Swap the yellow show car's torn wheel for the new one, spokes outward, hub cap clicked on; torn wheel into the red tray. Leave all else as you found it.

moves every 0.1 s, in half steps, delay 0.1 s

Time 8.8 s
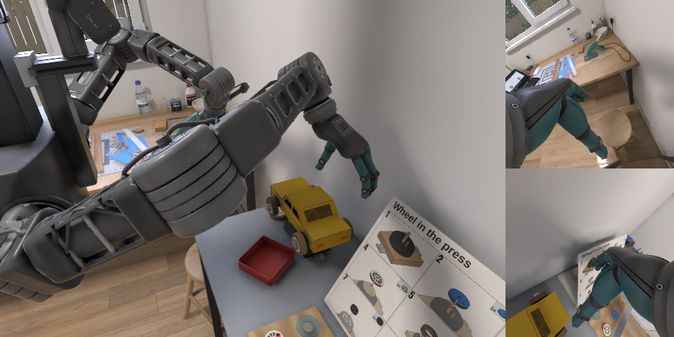C531 R543596396499600509575507434096t515488623i521606624m504606625r487607622e479549328 L468616489514599498556490418096t515512623i521394624m504394625r487393622e401541512

hold
Rm500498500
Ri498500500m500481499r500489501
Ri496500500m500456485r500458494
Ri495500500m502444462r502436467
Rm502457456r503448447
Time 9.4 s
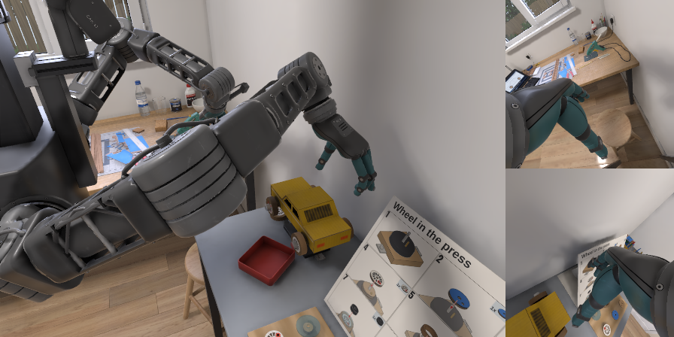C531 R543596396499600509575507434092t515488623i519606624m504585623r487592623e479549328 L468616489514599498556490418096t515512623i521394624m504394625r487393622e401541512

Ri498500500m502481468r502476456
Rr501496478
Rm500499494r500499493
Rm500500495r500500495
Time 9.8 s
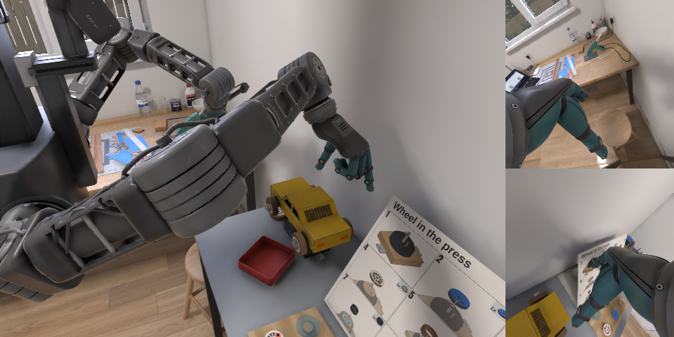C531 R543596396499600509575507434071t515488623i516605624m506544579r490540571e479549328 L468616489514599498556490418096t515512623i521394624m504394625r487393622e401541512

Lm500502500
Li498500500m500519499r500511501
Li496500500m500544485r500542494
Li495500500m502556462r502564467
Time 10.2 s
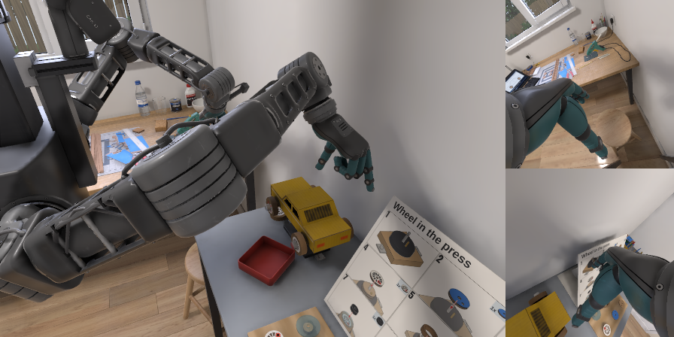C531 R543596396499600509575507434072t515488623i516605624m506544574r490540566e479549328 L468616489514599498556490418096t515512623i520394624m504405625r487400622e401541512

Lm502542456r503552448
Li498500500m502519468r503525455
Lr501504475
Lm500502493
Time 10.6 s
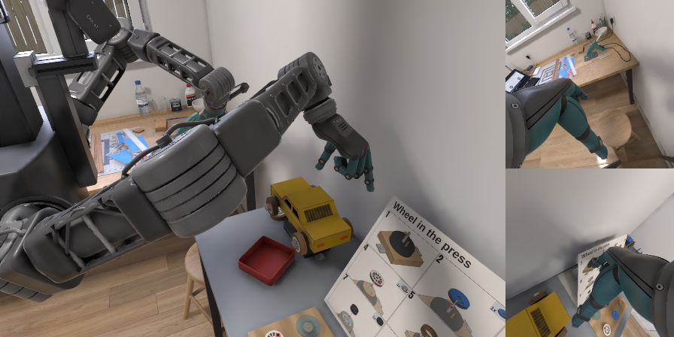C531 R543596396499600509575507434072t515488623i516605624m506544574r490540566e479549328 L468616489514599498556490418071t515512623i516396624m506456580r490460572e401541512

Rt500501500i500499500 Lt500499500i499501500m500500495r500500496
R495502503505498504500t500512501i499489501 L497504497498496499500t500488501i499511501
R487504507513496506500 L492510491494488500500t500488501
R477508512520494510500t500513500i500485496 L488518484488478498500t500493502i500507502
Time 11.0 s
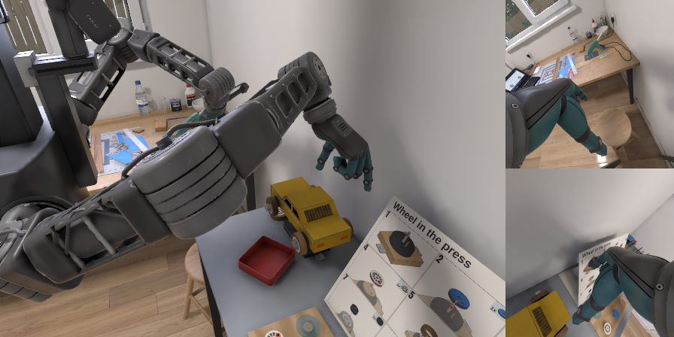C531 R542596397498599511575508434067t515491624i515602625m506544574r490540566e479549328 L468616489515599497556490418067t515509624i515398625m506456575r490460567e401541512

R470512516527492515500t500511494i500486489 L486524477482472497500t500483501i501517501m500500498r500499498
R466514521530492518500t500513486i501485483 L482526476480468496500t500493501i501508501m500500499r500500499
R464516520531490520500t500512484i501489487 L480528475480466498500t500481499i501518499m500500498r500499498
R464516520533490521500t501510488i502490493 L480528475482466499500t502473496i502525496m500500497r500500497
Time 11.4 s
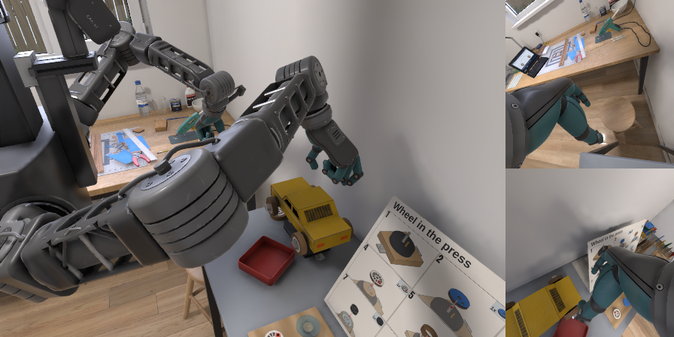C531 R535598402486594530576530443035t515511615i516579611m506544574r490540566e480553321 L464621483518598488573479435041t515492626i516416626m506456573r490460565e400544515

R464514520534492519500t501509495i500498500 L483526474482466497500t500500499i500500499m500500501r500500501
R464514520534494519500t500506497i500497498m500500499r500500499 L485526474480466496500t500515500i499484500
R464514520533496521500t500505499i500496500m501500500 L486524477480468498500e485532527
R467516519533496523500 L488524477480468498500e484538531
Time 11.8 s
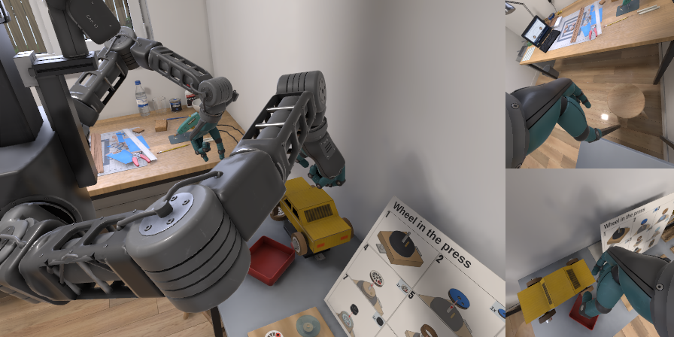C531 R527601407472581551573552457023t516521607i516573607m506544574r490540566e480559312 L461627478524595480586470458039t515490625i515416626m506456573r490460566e399548519

R467514519531498522500t501502500m500500501 L491522476480466498500
R467514517531500522500r500500501 L493520477480466496500
R465512518530502524500t501502500 L494520477480468496500
R466512517530504526500t500504499i501494498m500500498r500500499 L496520478480468498500
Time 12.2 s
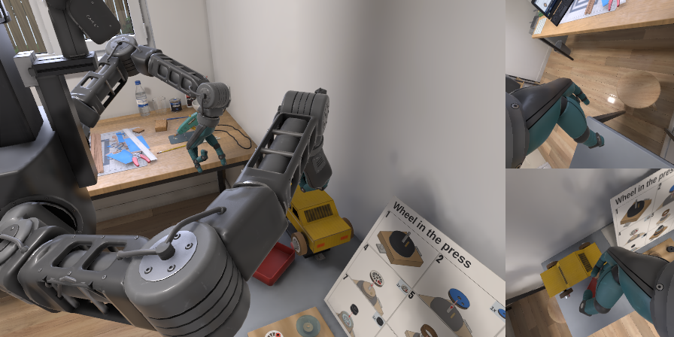C531 R520603412461562568564571472018t517523607i517569608m506544575r490540566e480566306 L459631472532591474592464485049t515497625i515410626m506456574r490460566e396555524

R467510517530506526500t500501500i500500499m500500499r501500500e494526473 L500516479480466498500
R470512516530506526500i500501500r501500500 L502514480480466496500
R470512516528508525500m500500501r500500501 L502514480480466496500
R470512516528508525500t500499500 L503514482480466496500
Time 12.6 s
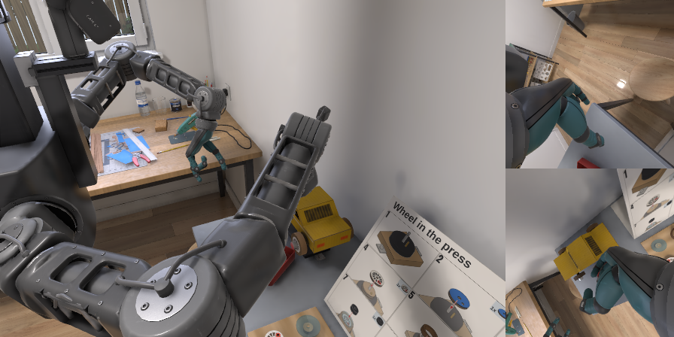C531 R513605416455541579551585485015t517525606i517568607m506544573r491540566e479572300 L459634468539587470592462510049t515497625i515410626m506456574r490460566e392559528

R470512516528510525500 L507512485480468496500
R472514515525510527500 L508510488480468496500e477516512
R472512515525512529500 L508510488480466498500e477520512
R474512515523514528500 L509508490480466498500e474536517
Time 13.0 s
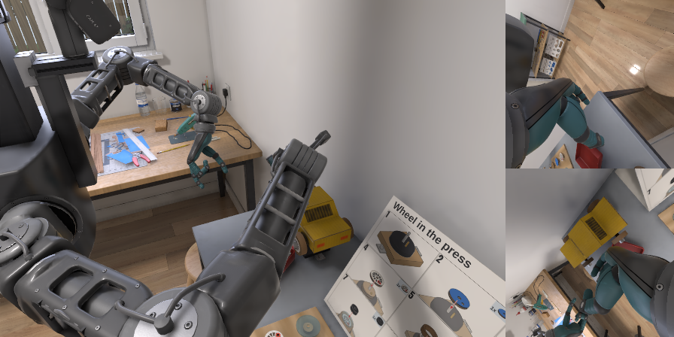C531 R506606420456513589531595501017t517525606i517569608m506544574r490540566e477579296 L461637464549581469584464540049t515497625i515410626m506456574r490460566e387564531

R475516513523514528500 L509508492480468496500e469538518
R476516511523514528500 L512506495482468497500e472532515
R477516512520516529500 L514506496482466497500e474524511
R479514512518516529500 L513504498480466496500e472520508
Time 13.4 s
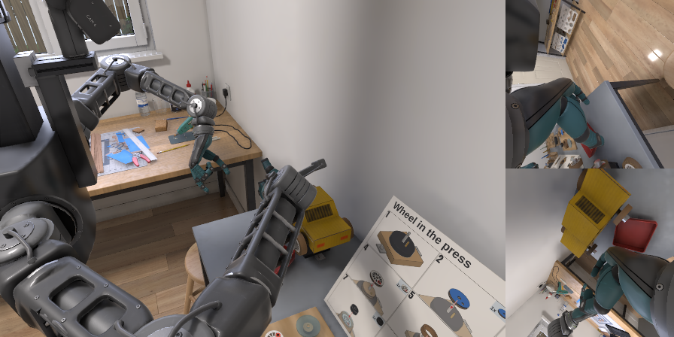C531 R501609423466490594512598515017t517525606i517569608m506544574r490540566e476585292 L463638463558577472571470564049t515497625i515410626m506456574r490460566e382570534

R479514512518516529500 L514502502480466496500
R479516512518518529500 L513502504480466496500
R481518513518520529500 L515502507480468496500
R482518511516520528500 L514502510480468496500
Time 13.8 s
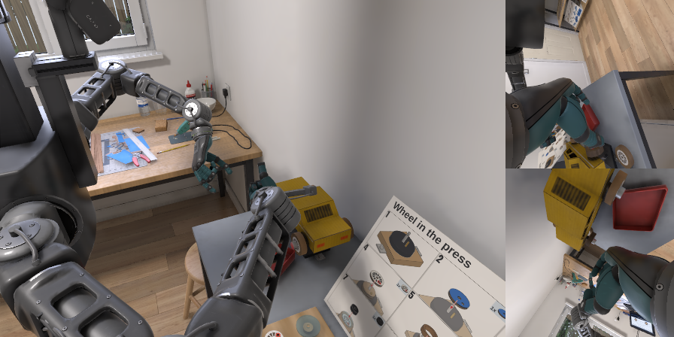C531 R498611426483472594495596528017t517525606i517569608m506544574r490540566e474591290 L467638463566571477552479583049t515497625i515410626m506456574r490460566e376575536

R482518511516520528500 L513502512480466496500
R484520512514520529500 L510502514480466496500e467532505
R486522512514522529500 L512500516482466497500
R486522510512522529500 L511500520482466497500
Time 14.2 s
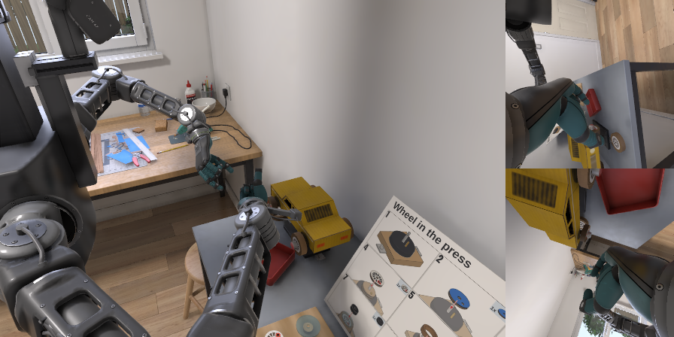C531 R495614429504459591480589541017t517525606i517569608m506544574r490540566e473596289 L470638466572567484529491595049t515497625i515410626m506456574r490460566e370580537

R486524510512522529500 L510500522480468496500
R488522511510522528500 L509500526480468496500
R488524511510522530500 L508500528480466496500e465522500
R489524509508524530500 L508500528482466497500e465520500
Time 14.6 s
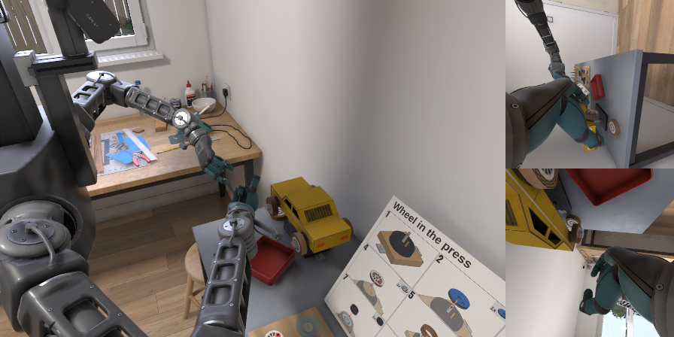C531 R494619431528455585470580552017t517525606i517569608m506544574r490540566e472604289 L472638471576564493505504600049t515497625i515410626m506456574r490460566e363584538

R489526509508524530500 L508500530482466497500
R489526509508524528500 L508498530482466497500
R491528510506526527500 L507498531482468497500e478510497
R491528510504526528500 L506498527484472497500e479510500
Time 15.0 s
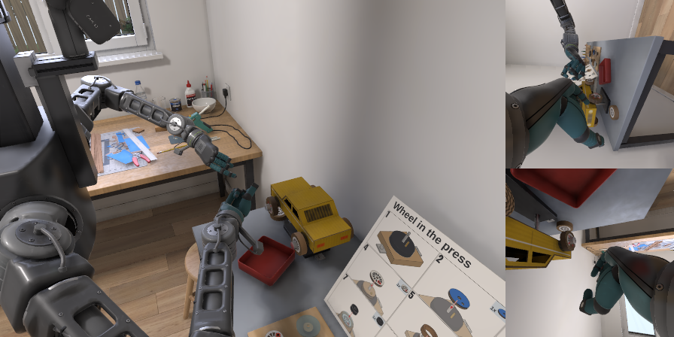C531 R492625432552459575465570562017t517525606i517569608m506544574r490540566e472612292 L474638477578563504481518596049t515497625i515410626m506456574r490460566e357587537

R491530508504526528500 L504500520488478498500e488506498
R491532508502526528500 L503498511492486498500
R491532508502528528500
R491534508500528527500
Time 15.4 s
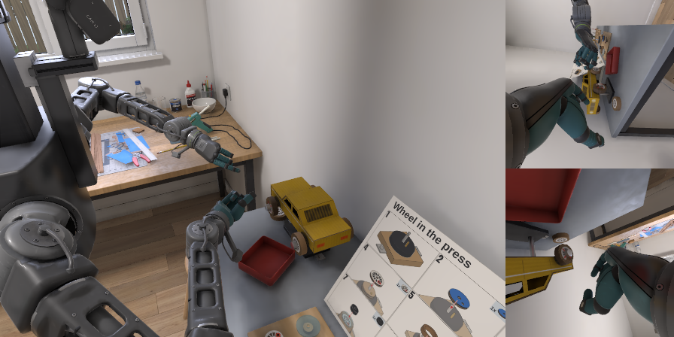C531 R491631434570468564464562570017t517525606i517569608m506544574r490540566e473620297 L475638481578562510468525591049t515497625i515410626m506456574r490460566e354588537

R491534508499526529500
R493534508499526529500
R494534506498528527500
R498534514499526525500
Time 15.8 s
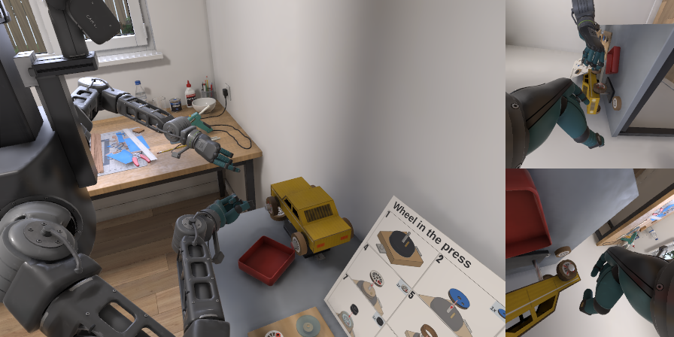C531 R490639435588487546467554578017t517525606i517569608m506544574r490540566e473627306 L475638481578562510468525591049t515497625i515410626m506456574r490460566e354588537

R503534524499524523500
R511532533499516518500
R515524538
R514514529
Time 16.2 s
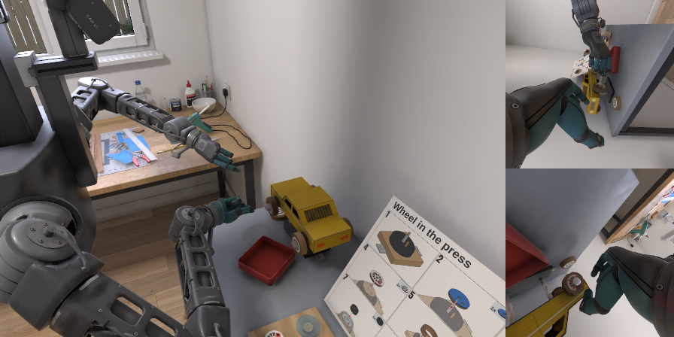C531 R491646439594499534471550581017t517525606i517569608m506544574r490540566e474635317 L475638481578562510468525591049t515497625i515410626m506456574r490460566e354588537

R506506514500500500500
hold
hold
R503500499
R518508501500498500500
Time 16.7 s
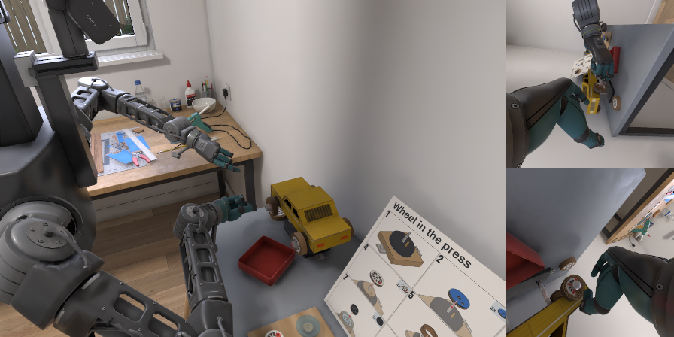C531 R493648442594500533471550582017t517525606i517569608m506544574r490540566e474636321 L475638481578562510468525591049t515497625i515410626m506456574r490460566e354588537

R536514505
R541514509500496500500
R537508509
R529504509
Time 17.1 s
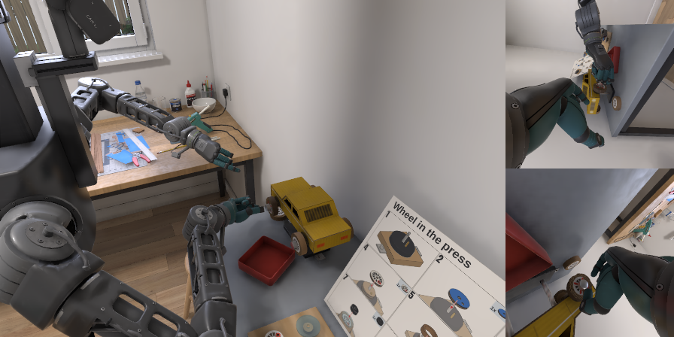C531 R499650443594500534470550581017t517525606i517569608m506544574r490540566e475635320 L475638481578562510468525591049t515497625i515410626m506456574r490460566e354588537

R520502508
R517500507
R515500507
R510500503
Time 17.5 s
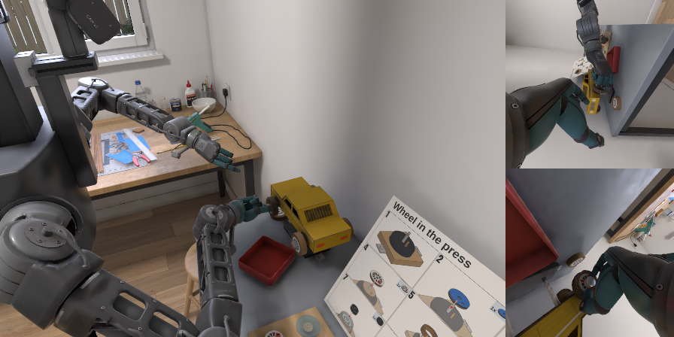C531 R504651445594500535470550581017t517525606i517569608m506544574r490540566e476634320 L475638481578562510468525591049t515497625i515410626m506456574r490460566e354588537

R506500502
hold
Ri499502501
L502500501
Ri499502502
hold
Rt500505501i500497502
